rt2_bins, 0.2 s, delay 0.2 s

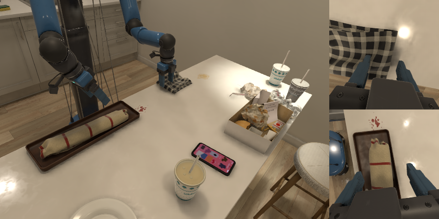R 602 -279 1075, 18 46 -87, 98 2 21, 94. L 564 146 962, 2 8 -100, 2 -100 -8, 58. Base. Camera 1208 -597 1560, -51 59 -63, 71 70 9

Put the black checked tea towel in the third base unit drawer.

0 128 128 128 128 128 128 0 128 128 123 128 128 128 99 128 128 128
